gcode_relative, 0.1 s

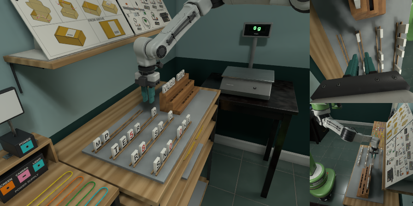R 832 -75 129, 0 0 -100, -99 12 0, 21. Base. Camera 511 656 520, 33 -83 -46, -94 -35 -4

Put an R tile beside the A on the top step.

G91 G1 X3.2 Y20.8 Z-10.3
